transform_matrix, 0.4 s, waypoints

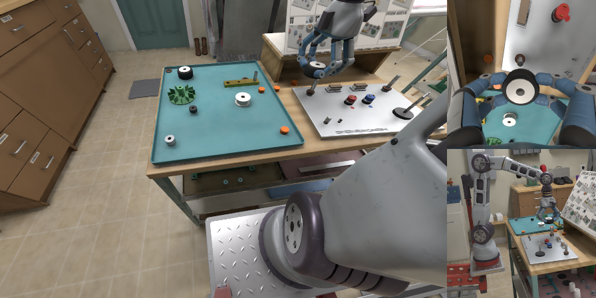R 704 -149 95, -1 1 -100, -98 -19 1, 41, tips 19 -29 135, 18 28 130, -18 26 129, -18 -29 130. Base. Camera 318 179 317, 57 -9 -81, -16 -99 0
matrix: 0.188 -0.982 -0.010 0.704 -0.982 -0.188 0.005 -0.149 -0.007 0.009 -1.000 0.095; gripper: 0.041; thumb: 0.019 -0.029 0.135; index: 0.018 0.028 0.130; middle: -0.018 0.026 0.129; ring: -0.018 -0.029 0.130
base: 0.000 0.000 0.000

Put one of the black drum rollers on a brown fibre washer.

matrix: 0.187 -0.982 0.032 0.710 -0.982 -0.188 -0.031 -0.176 0.036 -0.025 -0.999 0.083; gripper: 0.026; thumb: 0.019 -0.017 0.131; index: 0.018 0.009 0.122; middle: -0.018 0.009 0.122; ring: -0.018 -0.008 0.120
